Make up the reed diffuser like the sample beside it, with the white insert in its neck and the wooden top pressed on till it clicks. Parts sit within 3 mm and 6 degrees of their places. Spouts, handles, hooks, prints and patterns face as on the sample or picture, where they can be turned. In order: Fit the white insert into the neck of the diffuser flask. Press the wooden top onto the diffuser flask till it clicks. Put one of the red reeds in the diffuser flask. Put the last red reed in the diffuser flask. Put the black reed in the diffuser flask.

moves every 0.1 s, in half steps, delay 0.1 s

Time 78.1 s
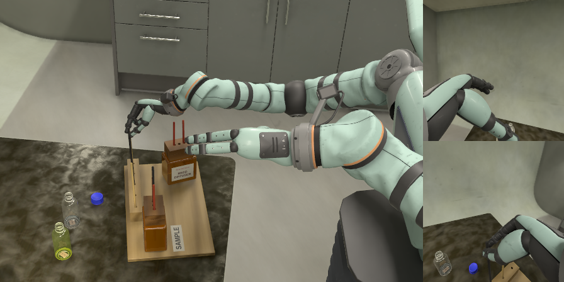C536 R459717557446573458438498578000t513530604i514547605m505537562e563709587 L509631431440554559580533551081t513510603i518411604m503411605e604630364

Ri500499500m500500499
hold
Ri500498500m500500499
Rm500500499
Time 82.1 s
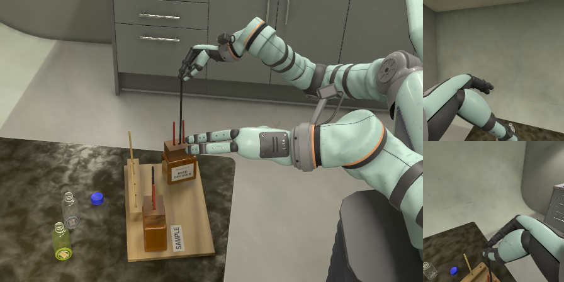C536 R490688574439569461446500584000t513530605i514546606m505537561e578706603 L509631431440554559580533551081t513510603i518411604m503411605e604630364

hold
hold
hold
R501496502
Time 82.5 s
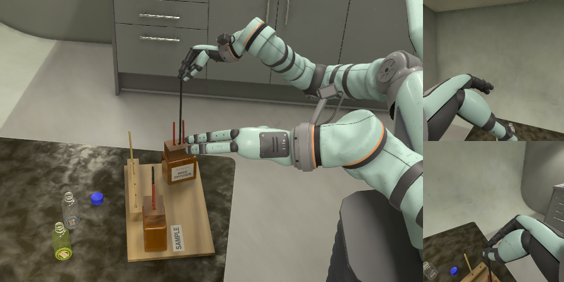C536 R490688574439569461446500584000t513530605i514546606m505537561e578706603 L509631431440554559580533551081t513510603i518411604m503411605e604630364

R501496504
R499498506497500499500
R500498507
R500498507499500498500
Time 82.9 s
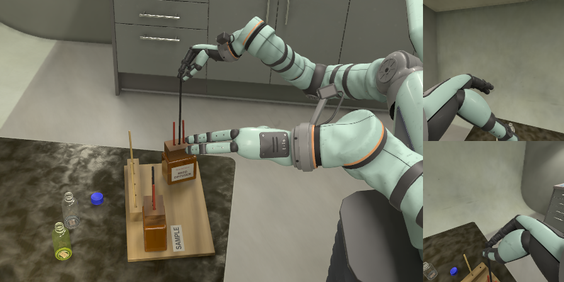C536 R490688575440569460446501584000t513530605i514546606m505537561e578706603 L509631431440554559580533551081t513510603i518411604m503411605e604630364

R500498507499500498500
R499498506
R501498504
hold
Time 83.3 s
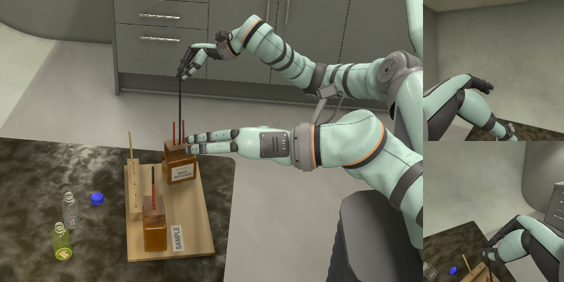C536 R489688576440569459446502584000t513530605i514546606m505537561e578706603 L509631431440554559580533551081t513510603i518411604m503411605e604630364

R501496502
hold
hold
hold
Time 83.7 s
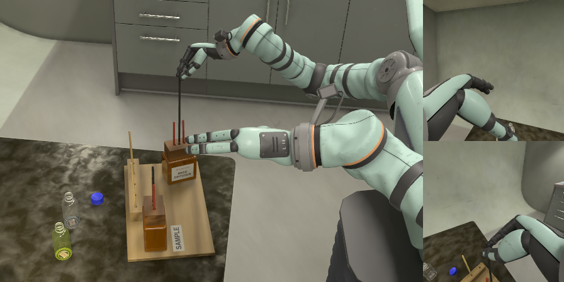C536 R489688577440569459446502584000t513530605i514546606m505537561e578705603 L509631431440554559580533551081t513510603i518411604m503411605e604630364

hold
R503498501497500499500
hold
hold
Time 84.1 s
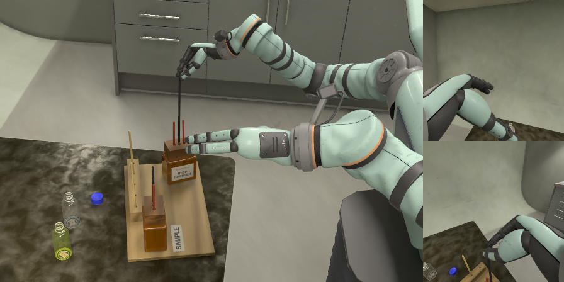C536 R489688577440569459446503584000t513530605i514546606m505537561e578706603 L509631431440554559580533551081t513510603i518411604m503411605e604630364

R502498499
hold
R503498501
R503500501
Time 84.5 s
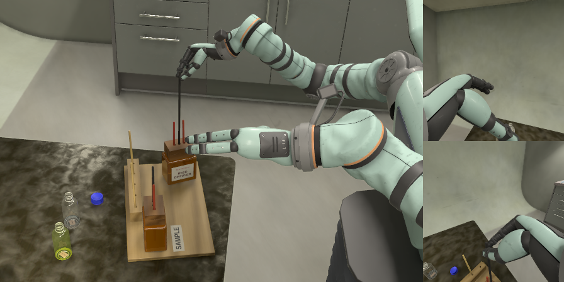C536 R489689577441569458446504584000t513530605i514546606m505537561e578706603 L509631431440554559580533551081t513510603i518411604m503411605e604630364

R503502501
hold
R502500499
R502500499
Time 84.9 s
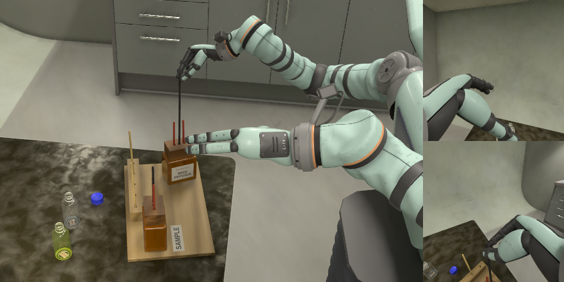C536 R489689577440569458446504584000t513530605i514546606m505537561e579706603 L509631431440554559580533551081t513510603i518411604m503411605e604630364

hold
R503498501
hold
hold
R503502501
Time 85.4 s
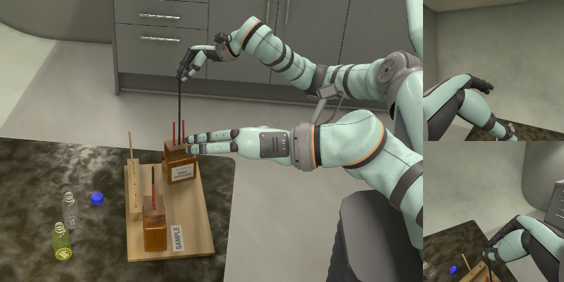C536 R489690577440569458446504584000t513530605i514546606m505537561e579706603 L509631431440554559580533551081t513510603i518411604m503411605e604630364

R502510499
R502518499
R503524501
R503532501
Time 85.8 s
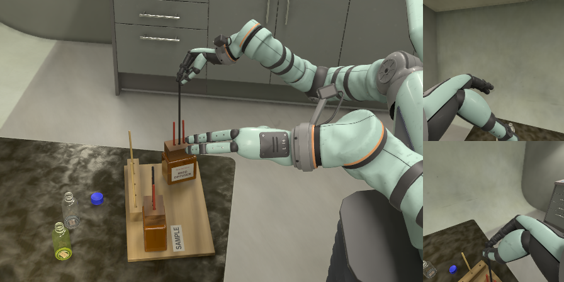C536 R489693577440569458446504584000t513530605i514546606m505537561e580708603 L509631431440554559580533551081t513510603i518411604m503411605e604630364

R502540499
R502544499
R503546501
R503542501
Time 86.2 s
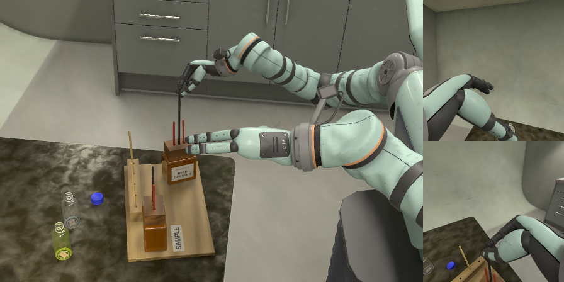C536 R489703577441569458446504584000t513530605i514546606m505537561e585714601 L509631431440554559580533551081t513510603i518411604m503411605e604630364

R503540501
R502534499
R502528499
R503520501
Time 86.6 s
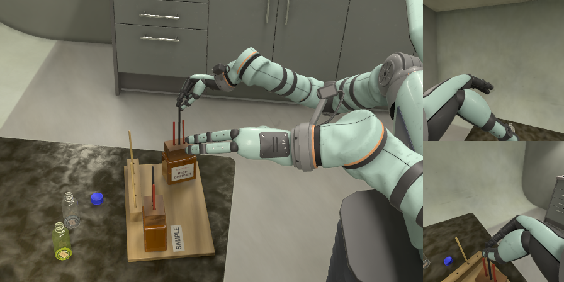C536 R489712577441569458446503584000t513530605i514546606m505537561e589718600 L509631431440554559580533551081t513510603i518411604m503411605e604630364

R503512501
R502506499
hold
R503498501
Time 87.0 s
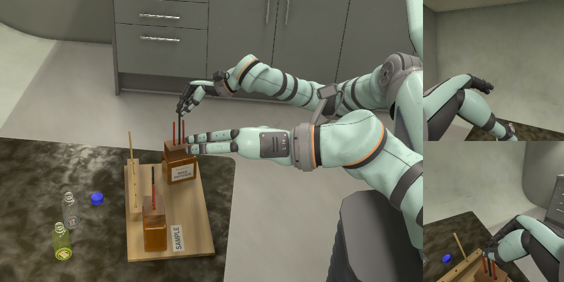C536 R489715577440569458446504584000t513531605i514546606m505537561e590719599 L509631431440554559580533551081t513510603i518411604m503411605e604630364

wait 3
Rt500501500i500499500
Rt500499500i500501500
Rt500498500i500502500
Rt500497500i500503500
Rt500497500
Rt500493500i499508500
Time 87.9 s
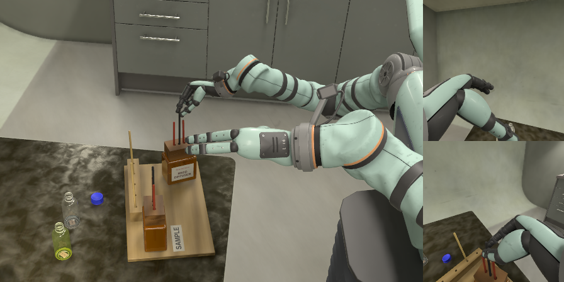C536 R489715577441569458446504584001t513528605i514548606m505537561e590719599 L509631431440554559580533551081t513510603i518411604m503411605e604630364

Rt500489500i499512500m500500501
Rt500485500i499516500
Rt500487500i500515500
hold
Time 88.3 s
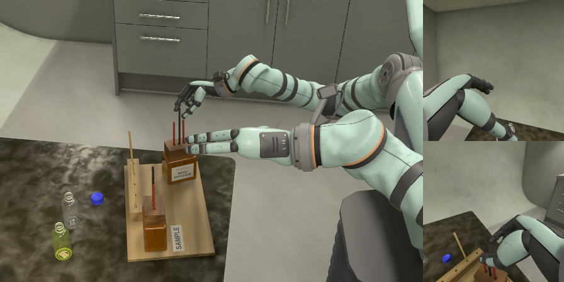C536 R489715577441569458446504584021t513516605i513562606m505537562e590719599 L509631431440554559580533551081t513510603i518411604m503411605e604630364

hold
hold
hold
R503496501
R508490504
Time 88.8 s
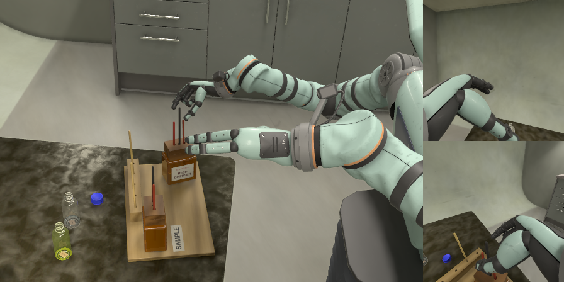C536 R489715577441569458446504584030t512510605i513569606m505537562e590719599 L509631431440554559580533551081t513510603i518411604m503411605e604630364

R514484507
R521478510
R528470513
R542462512e522482526
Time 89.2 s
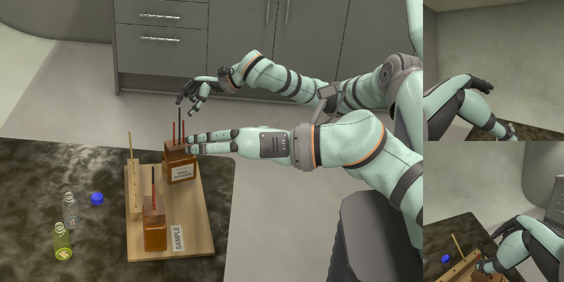C536 R493710579440569459446503584030t512510605i513569606m505537562e592717602 L509631431440554559580533551081t513510603i518411604m503411605e604630364

R556458508
R565456504
R567458503
R559466501
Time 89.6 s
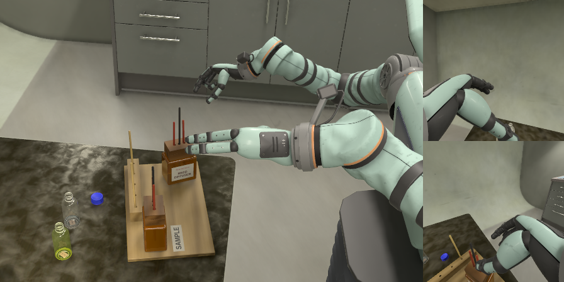C536 R506702580440569459446503584030t512510605i513569606m505537562e600713608 L509631431440554559580533551081t513510603i518411604m503411605e604630364

R547474502
R533482502
R520488501
R512492499
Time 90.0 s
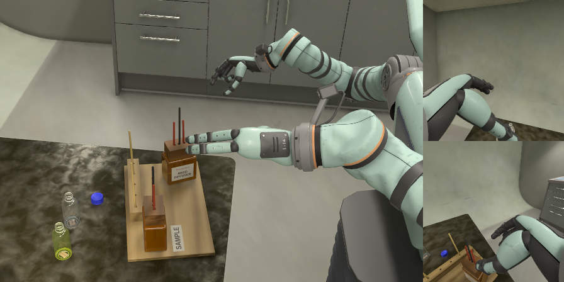C536 R513698581440569459446503584030t512510605i513569606m505537562e604711610 L509631431440554559580533551081t513510603i518411604m503411605e604630364

hold
hold
hold
hold
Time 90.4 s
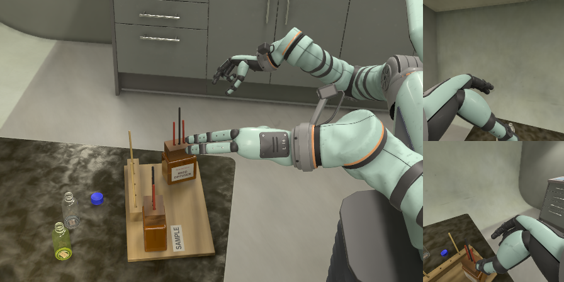C536 R514698581441569458446504584030t512510605i513569606m505537562e605710611 L509631431440554559580533551081t513510603i518411604m503411605e604630364

hold
hold
hold
hold
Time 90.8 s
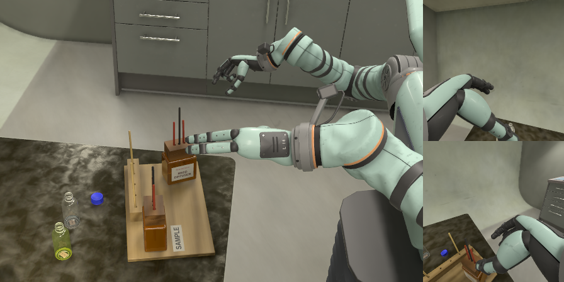C536 R514698581441569458446504584030t512510605i513569606m505537562e605710611 L509631431440554559580533551081t513510603i518411604m503411605e604630364

done
